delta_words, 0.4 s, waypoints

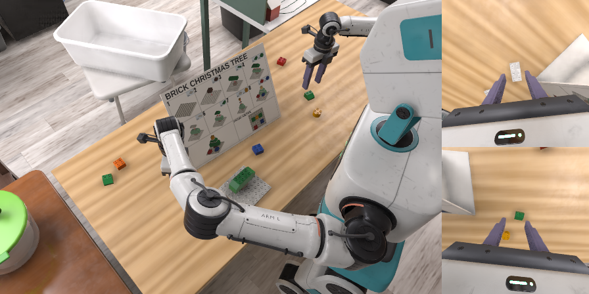R 353 910 950, -1 100 0, 84 1 54, 54. L -144 950 545, 0 100 -1, 7 1 100, 54. Base. Camera 1001, 0 82 58, 100 0 0

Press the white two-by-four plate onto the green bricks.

R right 10 down 10 away 9 cw 3 L right 0 tipaway 0 B500500500
